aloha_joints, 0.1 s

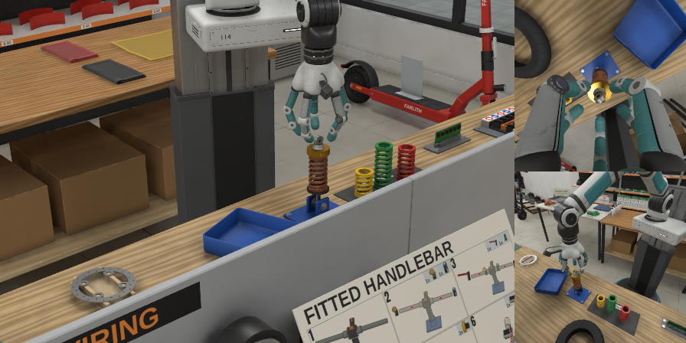R joints 0 44 78 0 58 155, 699 -1 202, 0 0 -100, -91 -41 0, 58, tips 0 -37 146, 34 -11 147, 22 30 147, -22 30 147, -35 -12 147. Torso joints 818. Camera 2231 -593 878, -87 26 -42, 30 95 -2
[0.004, 0.764, 1.358, 0.004, 1.018, 2.713, 0.37, 0.000, -0.037, 0.146, 0.034, -0.011, 0.147, 0.022, 0.030, 0.147, -0.022, 0.030, 0.147, -0.035, -0.012, 0.147, 0.818]

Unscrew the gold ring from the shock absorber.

[0.004, 0.798, 1.367, 0.004, 0.973, 2.713, 0.37, 0.000, -0.037, 0.147, 0.035, -0.011, 0.147, 0.022, 0.030, 0.147, -0.022, 0.030, 0.147, -0.035, -0.012, 0.147, 0.818]
